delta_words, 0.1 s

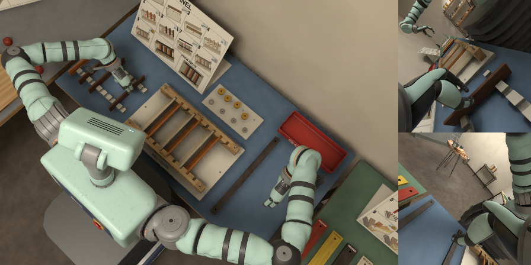R 309 1257 202, 0 100 0, -67 0 -75, 35, tips 13 15 104, 18 63 105, 3 63 106. L -218 1427 656, 7 100 -6, -74 9 67, 5, tips 12 -26 104, 13 -53 105, 5 -36 62. Base. Camera 2305, 5 95 32, 100 -5 0

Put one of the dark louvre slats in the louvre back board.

R right 0 open 1t500500500m500500500 L down 11 tipaway 0 open 1t500500500i500500500m500500500
